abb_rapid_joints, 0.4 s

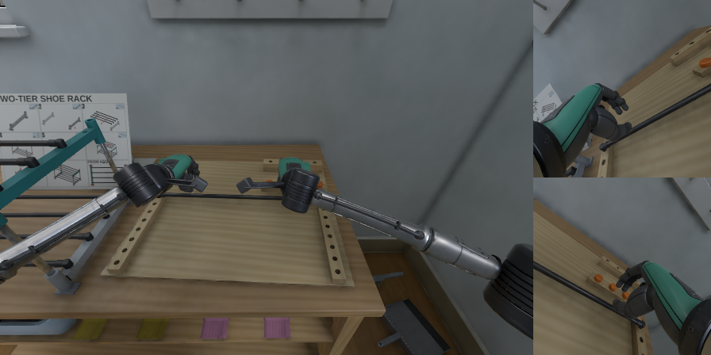R joints 70 29 -72 99 7 -72 73, 643 -49 86, 43 -1 -90, 90 -4 43, 23, tips 15 28 124, 24 66 125, 7 65 125, -10 40 66, -22 39 59. L joints 55 50 -51 103 18 -52 53, 655 209 87, 43 -1 -90, -90 4 -43, 23, tips 15 -27 125, 24 -65 126, 6 -65 125, -10 -40 66, -22 -39 59. Torso joints 206. Base. Head 0 27. Camera 168 0 468, 80 0 -60, 0 -100 0
T_ROB_R: MoveAbsJ [69.9,29.4,-71.6,98.7,6.8,-71.8,72.9], vmax, fine, tool0;
T_ROB_R: g_MoveTo 22.6;
T_ROB_R: Set_thumb [15.2,28.3,123.9];
T_ROB_R: Set_index [23.8,66.3,125.0];
T_ROB_R: Set_middle [6.7,65.5,125.3];
T_ROB_R: Set_ring [-9.8,40.4,65.8];
T_ROB_R: Set_little [-21.7,39.5,59.3];
T_ROB_L: MoveAbsJ [54.7,49.9,-50.7,103.4,18.2,-52.1,52.7], vmax, fine, tool0;
T_ROB_L: g_MoveTo 23.0;
T_ROB_L: Set_thumb [14.5,-27.3,124.5];
T_ROB_L: Set_index [23.7,-65.4,125.8];
T_ROB_L: Set_middle [6.0,-65.3,124.9];
T_ROB_L: Set_ring [-10.2,-40.3,65.7];
T_ROB_L: Set_little [-21.6,-38.6,59.4];
Set_torso [206.0];
Set_base [0.0,0.0,0.0];
Set_head [0.1,27.0];

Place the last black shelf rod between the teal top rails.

T_ROB_R: MoveAbsJ [67.8,28.7,-74.0,95.9,3.4,-69.5,75.8], vmax, fine, tool0;
T_ROB_R: g_MoveTo 18.7;
T_ROB_R: Set_thumb [15.2,30.3,123.9];
T_ROB_R: Set_index [23.8,63.8,125.0];
T_ROB_R: Set_middle [6.7,61.5,125.3];
T_ROB_R: Set_little [-21.3,39.4,58.7];
T_ROB_L: MoveAbsJ [51.1,48.8,-51.1,100.8,14.2,-48.2,54.9], vmax, fine, tool0;
T_ROB_L: g_MoveTo 15.4;
T_ROB_L: Set_thumb [14.5,-32.3,124.5];
T_ROB_L: Set_index [23.7,-59.9,125.8];
T_ROB_L: Set_middle [6.0,-62.3,125.9];
T_ROB_L: Set_ring [-10.3,-40.2,65.7];
T_ROB_L: Set_little [-21.0,-38.7,59.2];
Set_torso [207.0];
